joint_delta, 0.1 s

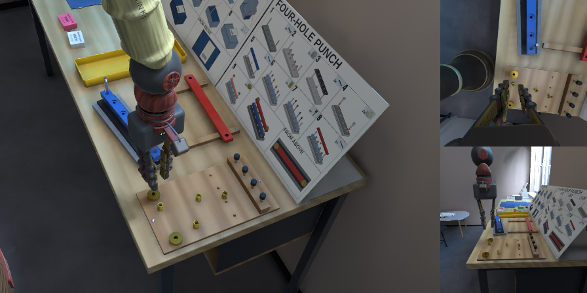R joints -13 30 45 90 2 15 -84, 507 115 108, 0 1 -100, 99 10 0, 22. Torso joints 404. Camera 264 -408 869, 39 52 -76, 85 -51 9

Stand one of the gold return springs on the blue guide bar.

R515539512478480472504500
